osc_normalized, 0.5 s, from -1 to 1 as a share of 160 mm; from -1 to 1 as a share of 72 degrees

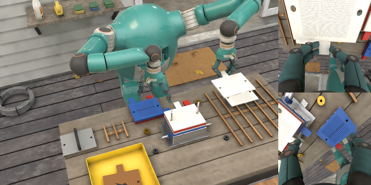R 418 -90 132, 4 -1 -100, -69 -72 -2, 126, tips 0 -74 145, 12 74 146, -12 73 146. L 455 234 198, 3 3 -100, 0 -100 -3, 21, tips 0 19 145, 12 -19 146, -12 -19 146. Base. Camera 1437 -438 1146, -71 19 -68, 31 95 -5

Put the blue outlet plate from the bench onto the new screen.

[-0.141, -0.175, -0.157, 0.019, 0.009, -0.315, -1.00, 0.000, 0.000, 0.000, 0.000, 0.000, 0.000, 0.000, 0.000, 0.000, 0.000, 0.000, 0.000, 0.000, 0.000, 0.000, 0.90, 0.000, 0.000, 0.000, 0.000, 0.000, 0.000, 0.000, 0.000, 0.000, 0.000, 0.000, 0.000]
